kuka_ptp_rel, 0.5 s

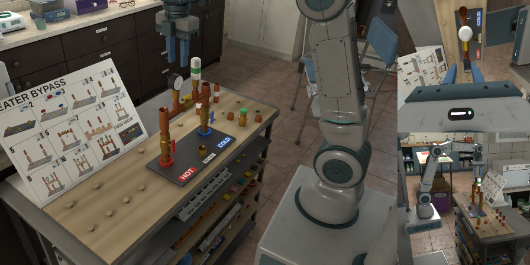R joints 0 13 -1 83 0 84 -85, 536 -7 337, 0 0 -100, -99 11 0, 34. Torso joints 430. Base. Camera 55 705 696, 41 -71 -58, -86 -51 2

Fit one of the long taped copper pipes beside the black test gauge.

PTP_REL {A1 8.48, A2 6.28, A3 -2.95, A4 -9.58, A5 1.02, A6 3.26, A7 -11.25}
GRIP(41.6)
